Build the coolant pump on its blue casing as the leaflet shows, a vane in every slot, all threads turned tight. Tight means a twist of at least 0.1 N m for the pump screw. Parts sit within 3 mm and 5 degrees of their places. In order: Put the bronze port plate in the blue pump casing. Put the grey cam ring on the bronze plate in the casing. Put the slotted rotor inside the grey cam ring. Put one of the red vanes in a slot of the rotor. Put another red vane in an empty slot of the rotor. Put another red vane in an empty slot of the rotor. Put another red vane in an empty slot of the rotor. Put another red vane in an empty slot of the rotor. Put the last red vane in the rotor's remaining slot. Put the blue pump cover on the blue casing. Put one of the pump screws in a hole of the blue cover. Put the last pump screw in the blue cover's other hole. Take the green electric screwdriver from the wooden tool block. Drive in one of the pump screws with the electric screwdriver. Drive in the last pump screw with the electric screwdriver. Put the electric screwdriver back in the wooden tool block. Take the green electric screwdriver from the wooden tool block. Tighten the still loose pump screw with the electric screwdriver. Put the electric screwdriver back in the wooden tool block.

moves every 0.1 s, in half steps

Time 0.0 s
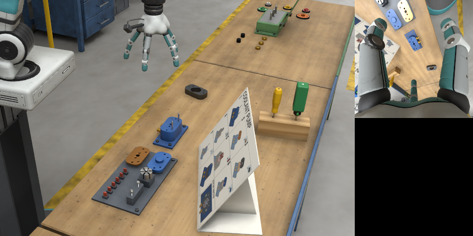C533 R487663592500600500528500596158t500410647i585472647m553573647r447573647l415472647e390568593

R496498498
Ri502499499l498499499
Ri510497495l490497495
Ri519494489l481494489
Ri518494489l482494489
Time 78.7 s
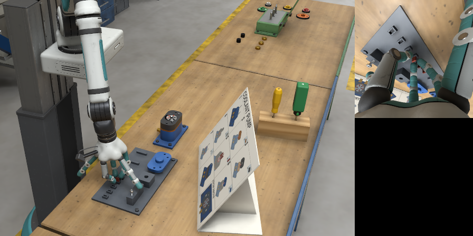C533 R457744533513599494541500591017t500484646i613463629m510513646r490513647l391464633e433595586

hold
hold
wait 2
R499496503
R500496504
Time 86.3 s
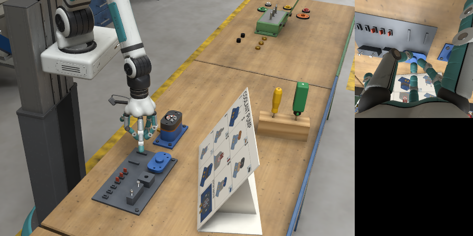C533 R476724563504600491592499539017t500484647i612463629m510513647r490513647l388463629e439578613

R461510442500462500500
R461512444499462498500
R462514446497464499500
R464518445497464499500
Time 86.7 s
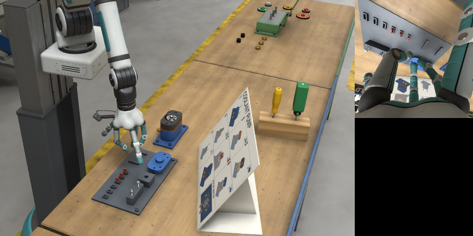C533 R468727550507599493578499563017t500484647i612463629m510513647r490513647l388463629e436581605

R464522445497464499500
R463526448496464498500
R466532453496464498500
R471536457496464498500
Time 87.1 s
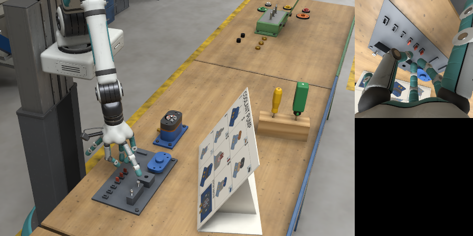C533 R461734538511599494558499582017t500484647i612463629m510513647r490513647l388463629e433587595

R478538469497468499500
R487538482497476499500
R494532494497486499500
R498524501497494499500
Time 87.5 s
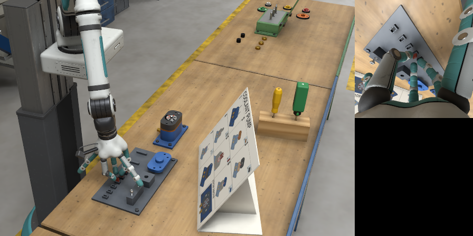C533 R458742533513599495542500591017t500484647i612463629m510513647r490513647l388463629e433593587

R499516503
R499510503500500500500
R498504501
hold
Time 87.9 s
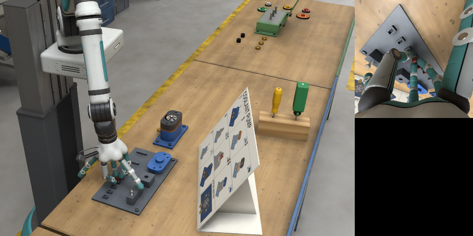C533 R458745533513599494541500591017t500484647i612463629m510513647r490513647l388463629e433595586

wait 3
R499498503
R500498504
hold
hold
